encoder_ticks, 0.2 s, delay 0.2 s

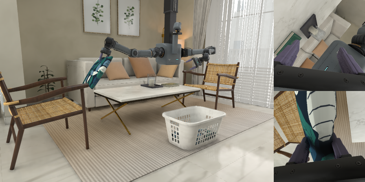R joints 29 81 62 33 -45 -96 -40, 134 -972 767, -4 -36 -93, 4 93 -36, 52. L joints 96 37 -97 106 -56 64 -37, 326 37 708, -73 -52 -44, -14 -52 84, 94. Torso joints 18. Base. Camera 1997 -1697 815, -84 51 -18, 52 86 1
2375,2974,2749,2421,1539,958,1598,52,3144,2471,941,3254,1416,2779,1630,94,18,0,0,2048

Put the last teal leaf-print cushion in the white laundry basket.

2400,2982,2708,2409,1573,974,1570,44,3140,2465,945,3251,1421,2776,1636,94,18,1,49,2051
